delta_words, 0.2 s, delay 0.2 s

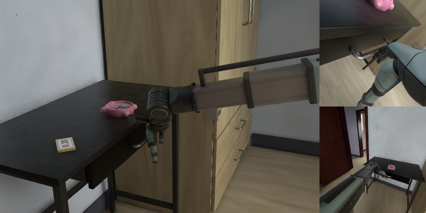R -30 507 1012, 0 100 0, -9 0 100, 96, tips 15 -13 123, 24 106 124, 6 106 126, -10 40 66. Camera 521, -1 33 94, 100 2 0

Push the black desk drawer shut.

R left 9 away 4 tipaway 0 close 1i501498500m500499500r500500500
